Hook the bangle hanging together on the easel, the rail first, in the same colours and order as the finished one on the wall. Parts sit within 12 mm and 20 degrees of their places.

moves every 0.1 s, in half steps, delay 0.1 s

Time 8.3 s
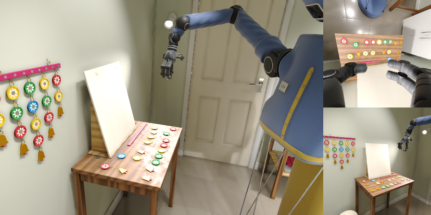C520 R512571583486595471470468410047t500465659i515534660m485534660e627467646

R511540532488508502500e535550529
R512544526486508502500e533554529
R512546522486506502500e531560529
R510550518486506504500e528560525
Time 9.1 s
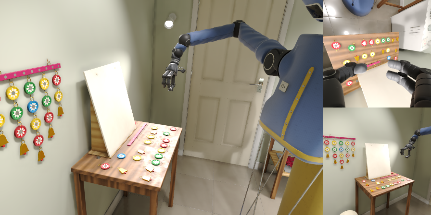C520 R515592594479586453464448422047t500465659i515534660m485534660e640490657

R498540518498504506500e514558516
R496540520500502506500e510554514
R494538520500500506500e506552512
R492538518502500506500e502552510
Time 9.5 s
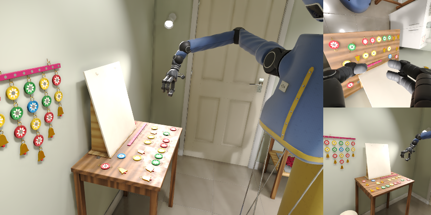C520 R515601599475583451464445425047t500465659i515534660m485534660e643501661

R492540514502500506500e500550508
R494542510502500506500e502548508
R492542508504500506500e494548504
R490540504504498506500e492550504
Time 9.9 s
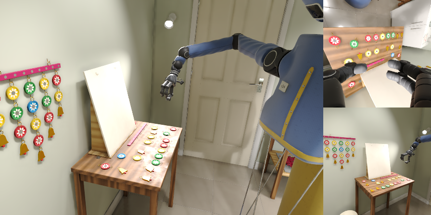C520 R513611603471582451467444425047t500465659i515534660m485534660e644511662

R490542502504496504500e490550506
R488540498504496504500e486548504
R488540496504496504500e482544500
R488542492504496504500e480546500
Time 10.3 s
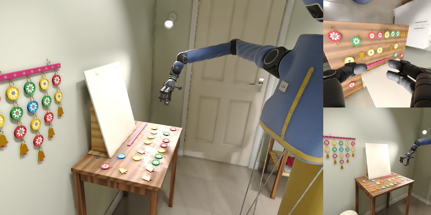C520 R510622604470583452471444422047t500465659i515534660m485534660e640523663

R486540488504496506500
R484538486506494506500
R484538486506494504500
R482536484506494504500
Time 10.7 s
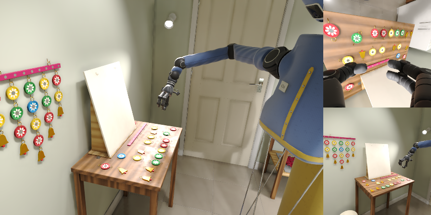C520 R507630602469583453475446420047t500465659i515534660m485534660e637530663

R484536482506492504500
R484534480506492504500e468530495
R482530478506492504500e466524493
R476530476508490504500e460522491
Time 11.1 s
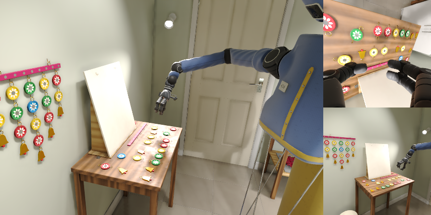C520 R503638599470584455481448417047t500465659i515534660m485534660e632537662

R476536474508490504500e454530489
R476530476510490504500e458524489
R478526476510490504500e460522489
R480522478508490504500e462518489
